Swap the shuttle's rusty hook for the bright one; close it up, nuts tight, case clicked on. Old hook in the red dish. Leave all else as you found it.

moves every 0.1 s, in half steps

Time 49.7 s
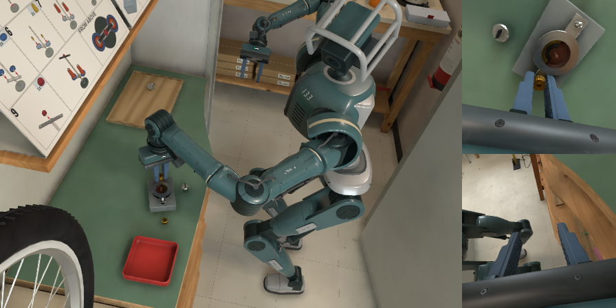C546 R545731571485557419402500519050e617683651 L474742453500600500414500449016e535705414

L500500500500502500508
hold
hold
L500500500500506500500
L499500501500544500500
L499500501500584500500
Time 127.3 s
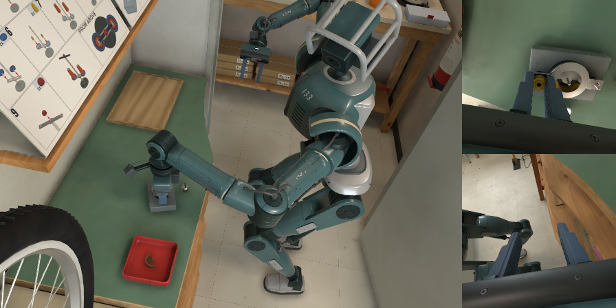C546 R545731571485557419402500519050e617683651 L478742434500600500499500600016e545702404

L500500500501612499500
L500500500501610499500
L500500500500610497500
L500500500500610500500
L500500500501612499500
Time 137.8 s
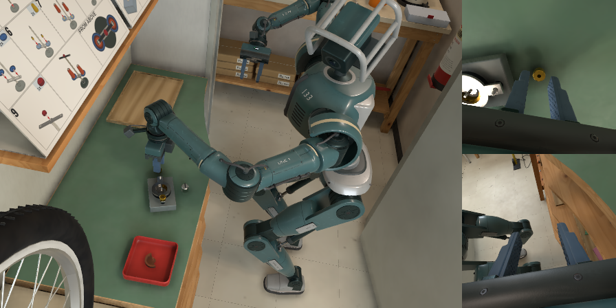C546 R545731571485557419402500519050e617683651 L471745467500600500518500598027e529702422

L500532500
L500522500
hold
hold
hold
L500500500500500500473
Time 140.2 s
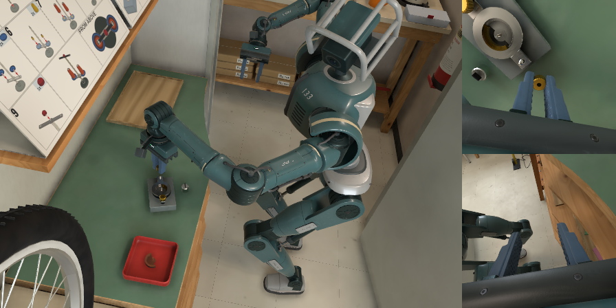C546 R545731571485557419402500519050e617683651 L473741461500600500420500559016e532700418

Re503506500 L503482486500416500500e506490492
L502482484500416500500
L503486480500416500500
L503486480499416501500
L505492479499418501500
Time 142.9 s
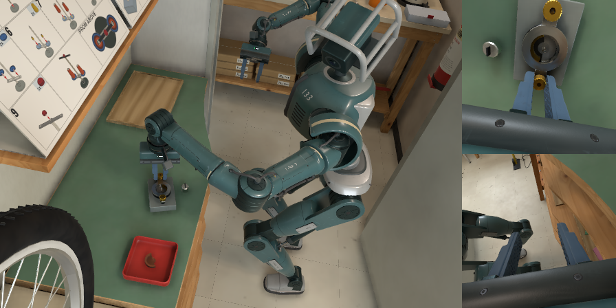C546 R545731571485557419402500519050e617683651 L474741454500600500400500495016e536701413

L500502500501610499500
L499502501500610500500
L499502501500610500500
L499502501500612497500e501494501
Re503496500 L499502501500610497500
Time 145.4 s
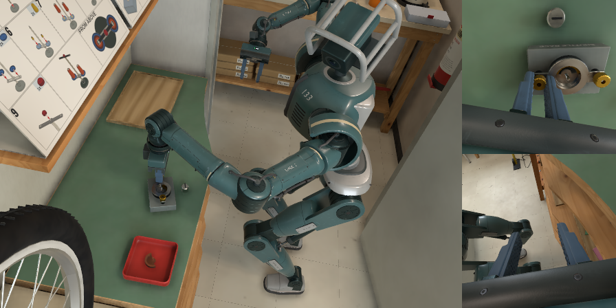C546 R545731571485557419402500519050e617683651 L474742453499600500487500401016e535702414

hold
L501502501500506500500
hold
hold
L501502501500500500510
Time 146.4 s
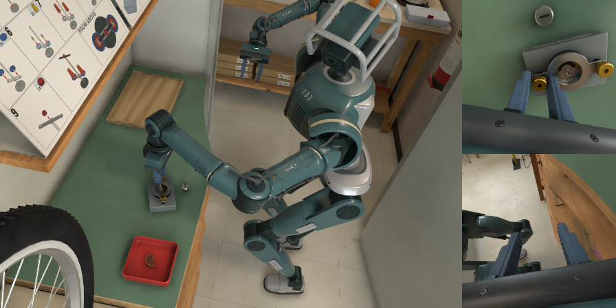C546 R545731571485557419402500519050e617683651 L474742454500600500476500403024e535701414

L500496500500416500500
L500496500500394500500
L500498500500390500500
L500500500499390501500
L500500500499390501500
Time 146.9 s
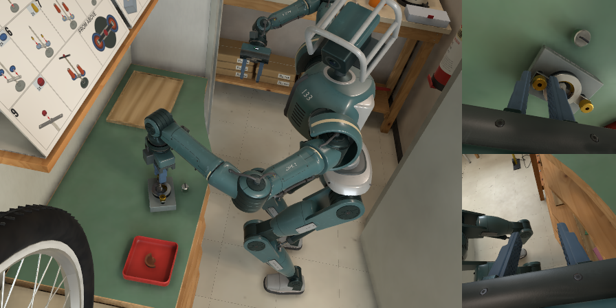C546 R545731571485557419402500519050e617683651 L474741454500600500559500419024e535701414

L500500500499390501500
L500500500500392500500
L500500500501390501500
L500500500500390503500e503496497
L500500500499388501500
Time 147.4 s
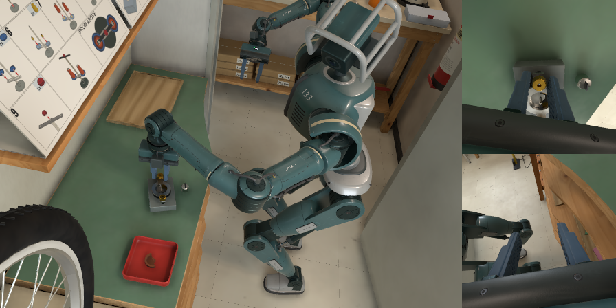C546 R545731571485557419402500519050e617683651 L474741454500600500600500503024e536701413

L500500500500388500500
L500500500500390500500
L500500500500390500500
L500500500499392501500
L500500500499392501500e500496500
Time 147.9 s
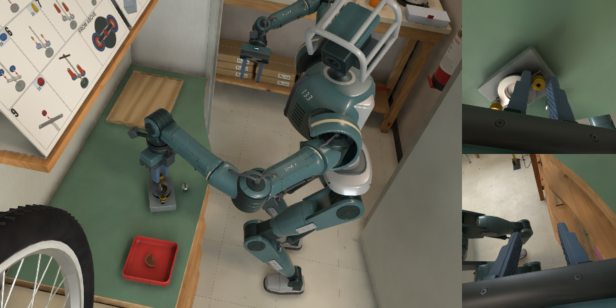C546 R545731571485557419402500519050e617683651 L474741454500600500552500585024e535701414

L500500500499390501500
L500500500500390500500
L500502500500390500500
L500500500499390501500
L500500500499388501500e500496500
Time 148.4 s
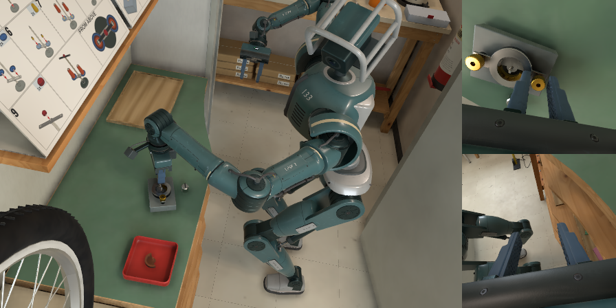C546 R545731571485557419402500519050e617683651 L474742454500600500467500594024e535701414

L500500500499390501500
L500500500499390501500
L500500500499390501500
L500500500501390501500
L500500500501390501500
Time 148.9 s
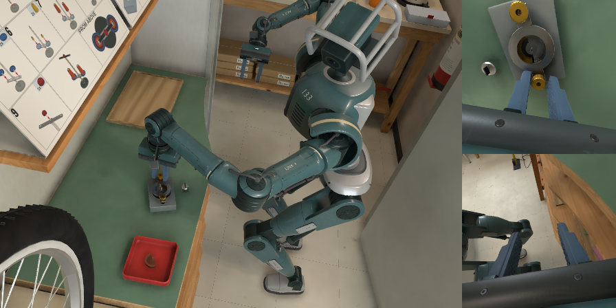C546 R545731571485557419402500519050e617683651 L474741454500600500401500515024e535701414

L500500500500390500500e499496501
L500500500500398500500
L500500500500432500500
hold
hold
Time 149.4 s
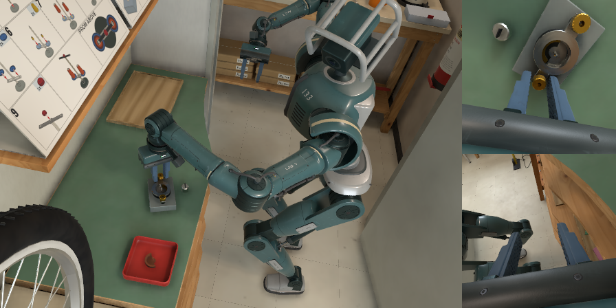C546 R545731571485557419402500519050e617683651 L474742454500600500414500449024e536700414

L500500500500500500476
hold
hold
hold
L500500500500508500500
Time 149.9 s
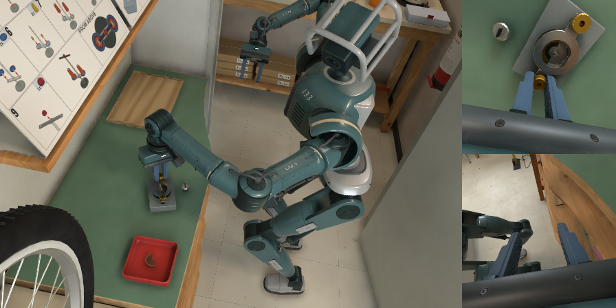C546 R545731571485557419402500519050e617683651 L474742454500600500414500449016e536700414

L500500500500544500500
L500500500500584500500
L500500500500606500500
L500500500500610500500
L500500500500610500500
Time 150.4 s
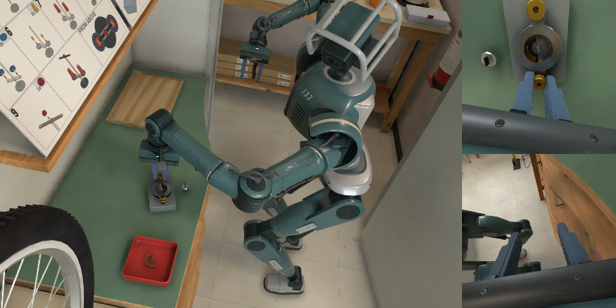C546 R545731571485557419402500519050e617683651 L474742454500600500401500515016e536701413

L500500500501610499500
L499500501500610497500e501494501
L499500501500608497500
L499500501500612500500
L497500500500610500500
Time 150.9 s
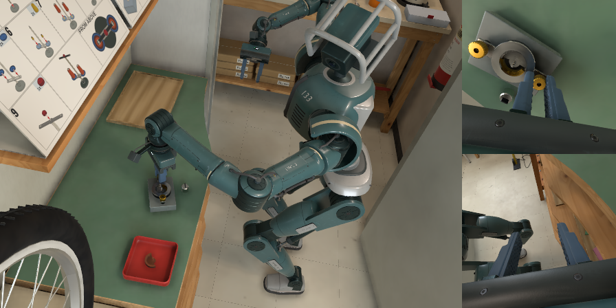C546 R545731571485557419402500519050e617684650 L474742453500600500449500586016e536700413

L499500501500610500500
L499500501501608499500
L499500501501610499500
L499500501501610499500
L499500501500610500500
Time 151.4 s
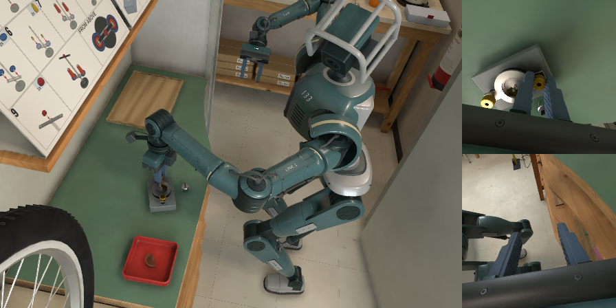C546 R545731571485557419402500519050e617684650 L474742453500600500543500590016e536701413

L497500503501612499500
L497500503501610499500e499494501
L499500501501610499500
L500500503501610499500
L500500503501610499500
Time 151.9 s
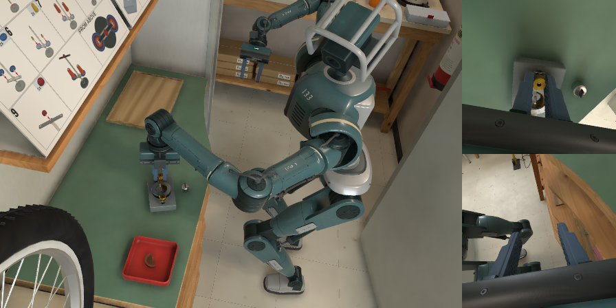C546 R545731571485557419402500519050e617683651 L474742453500600500600500505016e536701413

L500500503501610499500
L500500503501610499500
L500500503500610497500
L500500503500610497500
L501500501500610497500
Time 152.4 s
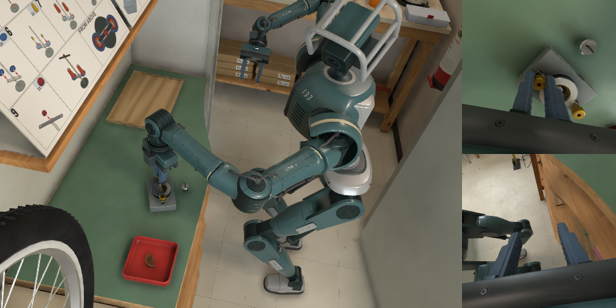C546 R545731571485557419402500519050e617683651 L474742453499600500567500426016e535701413

L501500501500610497500
L501500501500608497500
L501500501500604497500
L501500501500566497500
L501500501500528500500
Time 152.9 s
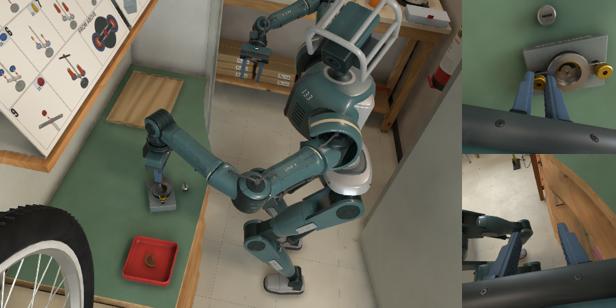C546 R545731571485557419402500519050e617683651 L474742453500600500480500402016e535702414

hold
hold
L501500501500500500510
L501500501500500500508
hold
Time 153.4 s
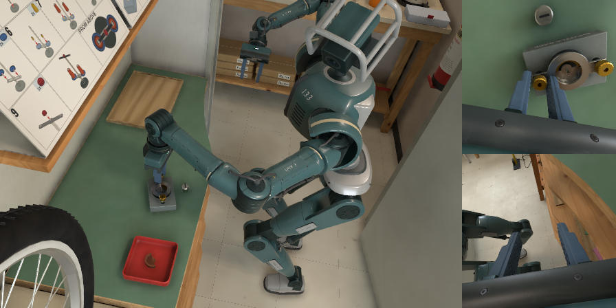C546 R545731571485557419402500519050e617683651 L474742454500600500474500403024e535702414

L499500499500498500500
L499500499500492500500
L500500500500456500500
L500500500500416500500e499494501
L500500500500394500500
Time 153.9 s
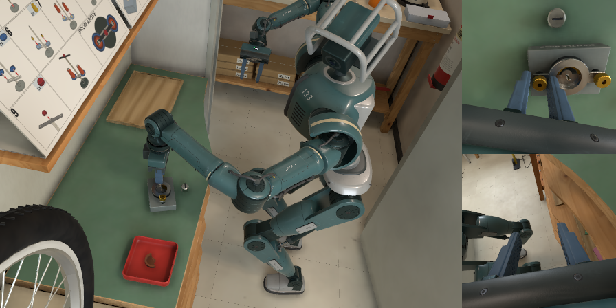C546 R545731571485557419402500519050e617683651 L474742454500600500504500400024e535701414

L500498500500392500500
L500500500500390500500
L500500500499390501500
L500500500499390501500
L500500500499390501500
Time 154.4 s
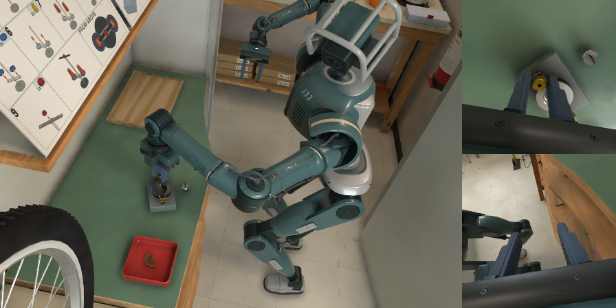C546 R545731571485557419402500519050e617683651 L474742454500600500585500448024e535701414

L500500500500390500500e500496500
L500500500500392500500
L500500500499390501500
L501502499499390501500
L500500500500390503500
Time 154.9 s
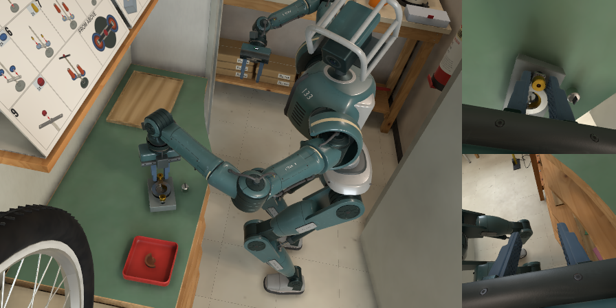C546 R544731571485557419402500519050e617682651 L474742454500600500591500542024e535701414

L500500500500390503500e501494499
L500500500500390500500
L500498500500390500500
L500498500500392500500
L500500500499392501500
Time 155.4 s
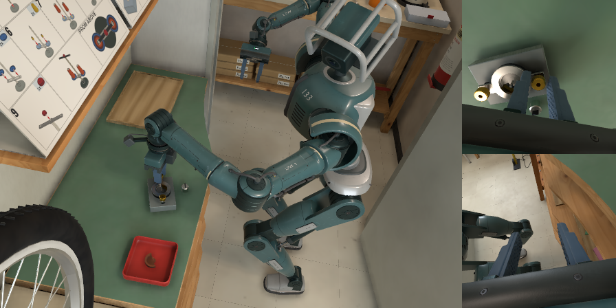C546 R545731571485557419402500519050e617683651 L474742454500600500516500599024e535701414

L500500500499390501500
L500500500499388501500
L500500500500390500500
L500500500500390500500e500496500
L500500500500390500500
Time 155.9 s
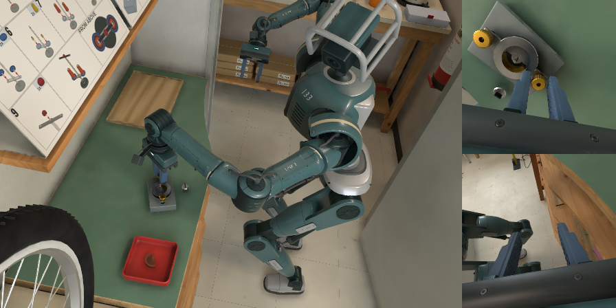C546 R545731571485557419402500519050e617683651 L474742454500600500427500568024e535701414

L500500500499390501500
L500502500499390501500
L500500500499388501500
L500500500500390500500
L500500500500398500500e500496500
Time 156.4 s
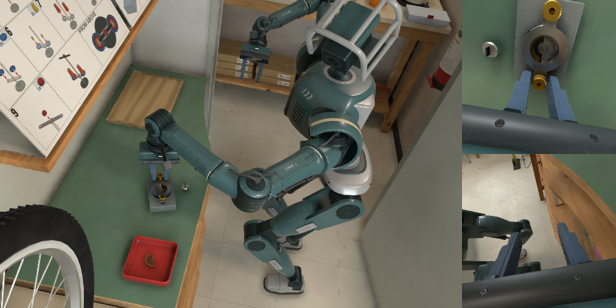C546 R545731571485557419402500519050e617683651 L474742454500600500401500486024e535701414

Re503504500 L500500500500434500500
L500500500499472501500e500496500
hold
L500498500500500500476
hold
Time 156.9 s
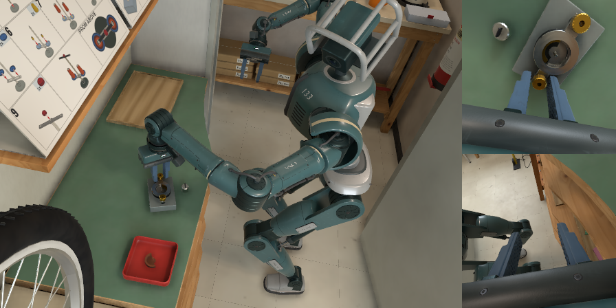C546 R545731571485557419402500519050e617683651 L474742454500600500414500449020e535700414

L500500500
hold
L500500500500508500500
L500500500500544500500
L500500500501584499500
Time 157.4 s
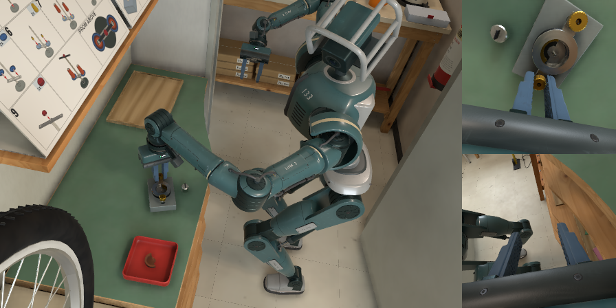C546 R545731571485557419402500519050e617683651 L474742454500600500409500459016e535700414

L500500500501606499500
L500500500501610499500
L500500500501610499500
L500500500501610499500
L500500500501610499500
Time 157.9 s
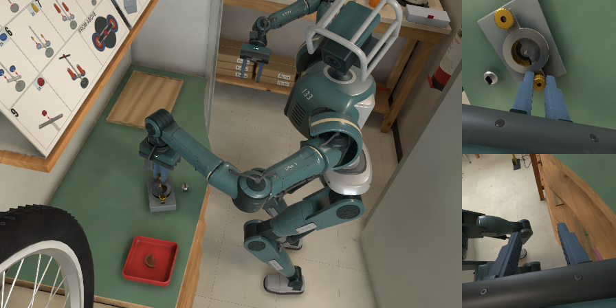C546 R545731571485557419402500519050e617683651 L474742454500600500415500552016e536701413

L500500500501610499500
L500500500501610499500
L499500501501610499500
L499500501499610499500e501494501
L499500501500610500500
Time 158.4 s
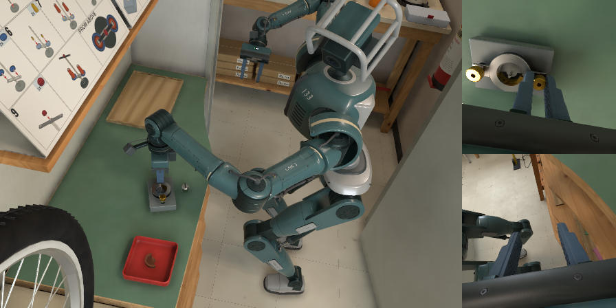C546 R545731571485557419402500519050e617683651 L474742453500600500496500600016e536701413

L499500501500610500500
L499500501501610499500
L499500501501612499500
L499500501500610500500
L499500501500612500500
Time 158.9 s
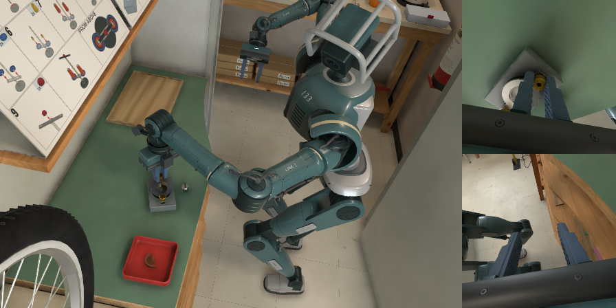C546 R545731571485557419402500519050e617684650 L474742453500600500575500567016e536701413

L499500501501610499500
L500500503501610499500
L500500503501608499500e500492500
L500500503500610497500
L500500503500612497500
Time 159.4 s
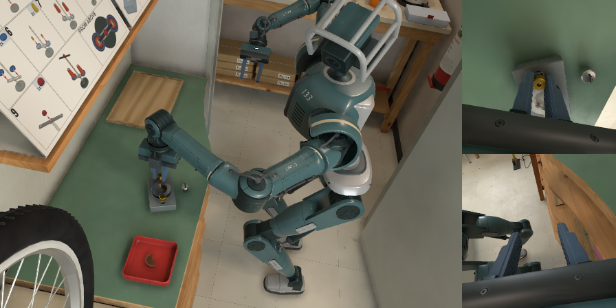C546 R544731571485557419402500519050e617683651 L474742453500600500594500466016e536700413

L500500503501610499500
L500500503501610499500
L501500501501610499500
L501500501501610499500
L501500501500610497500
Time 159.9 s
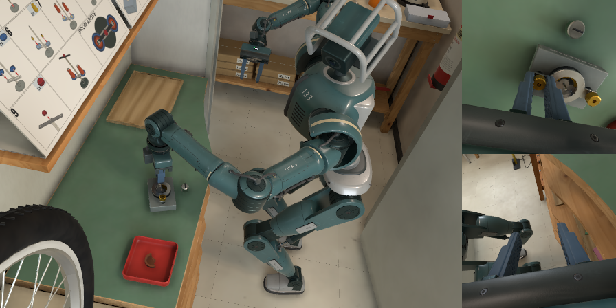C546 R545731571485557419402500519050e617683651 L474742453499600500524500403016e536701413

L501500501500604497500
L501500501499568499500
L501500501500528500500
hold
hold
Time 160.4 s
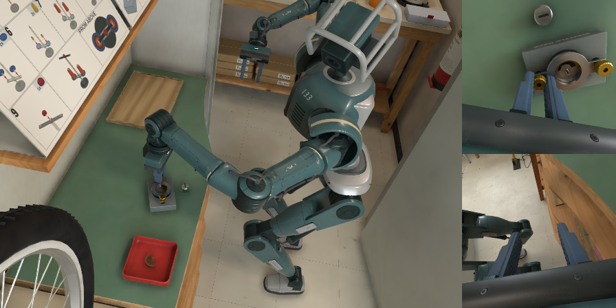C546 R544731571485557419402500519050e617683651 L474742453500600500474500403016e535701413

L501500501500498500510
L501500501500498500508
hold
hold
L499500499500492500500
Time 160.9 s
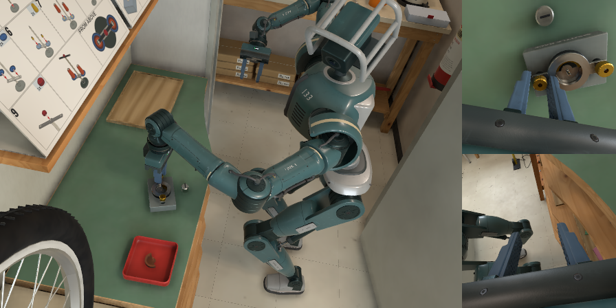C546 R545731571485557419402500519050e617683651 L474742454500600500475500403024e536701414

L499500499500456500500
L500500500500416500500
L500500500500394500500
L500500500500390500500e499496501
L500500500499390501500
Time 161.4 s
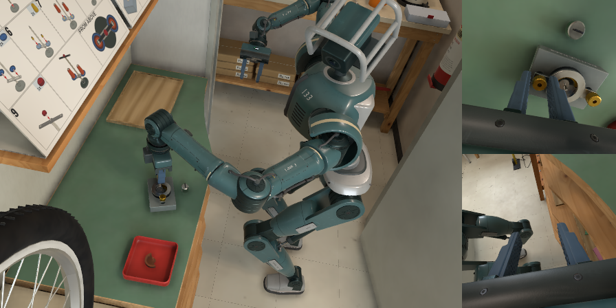C546 R545731571485557419402500519050e617683651 L474742454500600500542500409024e535701414

L500500500499390501500
L500500500500390500500
L500500500500390500500
L500500500499390501500
L500500500499390501500e500496500
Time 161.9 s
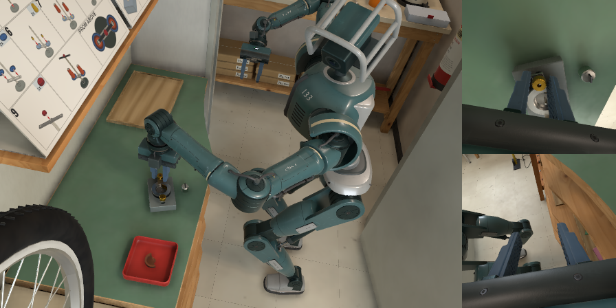C546 R545731571485557419402500519050e617683651 L474742454500600500599500484024e535701414

L500500500501390501500
L500500500501390501500
L500500500499388501500
L500500500499390501500
L500500500500390500500
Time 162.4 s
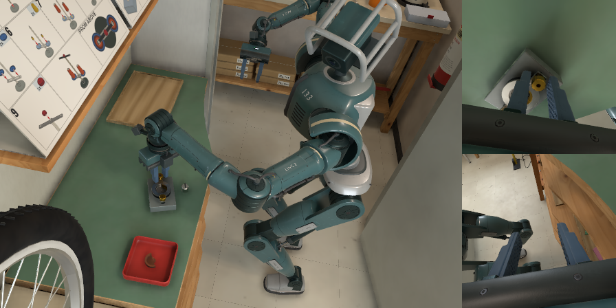C546 R545731571485557419402500519050e617683651 L474742454500600500568500573024e535701414

L501500499500388500500e500494500
L500500500499390501500
L500498500499390501500
L500500500500390500500
L500500500500390500500
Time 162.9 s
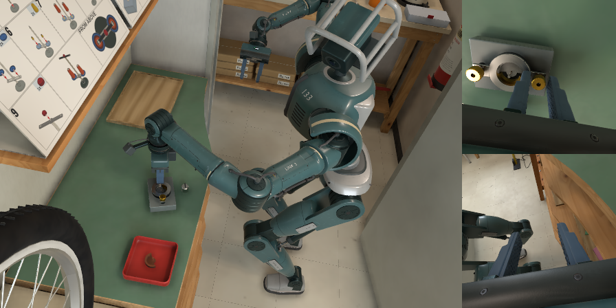C546 R545731571485557419402500519050e617683651 L474742454500600500476500597024e535701414

L500500500499392501500
L500500500499392501500
L500500500499388501500e500496500
L500500500500388500500
L500500500500390500500
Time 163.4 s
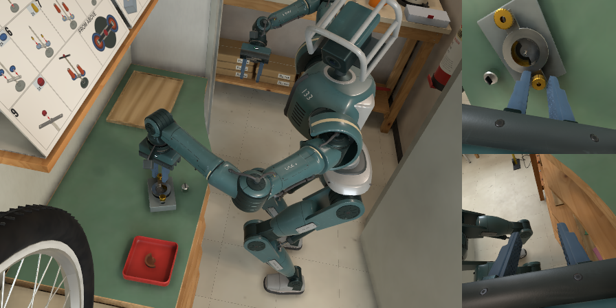C546 R544731571485557419402500519050e617683651 L474742454500600500406500535024e535700414

L500502500500388500500
L500500500499390501500
L500500500499398501500
L500500500500434500500e500496500
L500500500500474500500
